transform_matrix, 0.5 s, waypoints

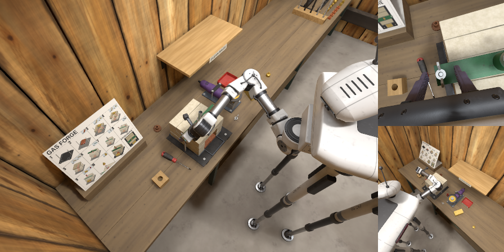R 753 79 201, 47 -17 -87, -35 -94 0, 56. Base. Camera 513 629 1252, 19 -50 -85, -94 -34 -1
matrix: 0.814 -0.348 0.465 0.753 -0.302 -0.938 -0.172 0.079 0.496 -0.001 -0.868 0.201; gripper: 0.056
base: 0.000 0.000 0.000

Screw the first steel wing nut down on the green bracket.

matrix: 0.939 -0.343 0.007 0.758 -0.343 -0.939 0.006 0.090 0.005 -0.008 -1.000 0.204
